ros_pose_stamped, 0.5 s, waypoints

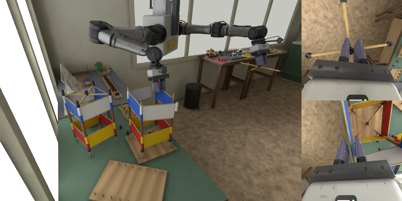R 268 -577 311, 29 -20 -94, -57 -82 0, 20. L 706 -143 391, 37 -29 -88, -62 -79 1, 14. Camera 598 -1286 676, -42 77 -48, 88 48 -1
right_pose: {position: {x: 0.2678, y: -0.5774, z: 0.3114}, orientation: {x: 0.939, y: -0.293, z: 0.170, w: 0.053}}
right_gripper: {position: 0.0196}
left_pose: {position: {x: 0.7055, y: -0.1434, z: 0.3912}, orientation: {x: 0.918, y: -0.316, z: 0.227, w: 0.082}}
left_gripper: {position: 0.0144}

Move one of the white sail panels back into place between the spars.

right_pose: {position: {x: 0.2686, y: -0.5789, z: 0.3523}, orientation: {x: 0.957, y: -0.237, z: 0.157, w: 0.048}}
right_gripper: {position: 0.0258}
left_pose: {position: {x: 0.7056, y: -0.1434, z: 0.3913}, orientation: {x: 0.918, y: -0.315, z: 0.228, w: 0.082}}
left_gripper: {position: 0.0000}
